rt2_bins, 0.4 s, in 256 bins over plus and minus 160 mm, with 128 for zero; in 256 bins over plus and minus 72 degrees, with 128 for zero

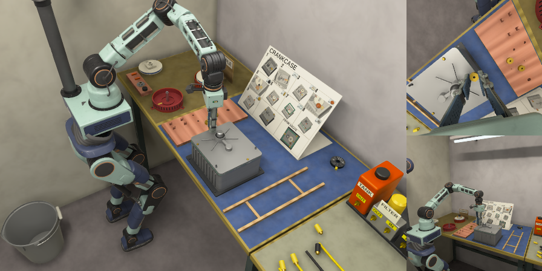R 312 -396 137, 0 0 -100, 37 93 -1, 23. Base. Camera -249 -1235 1061, 38 61 -70, 85 -53 0

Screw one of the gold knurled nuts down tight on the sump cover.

0 128 128 128 128 128 163 185 128 128 128
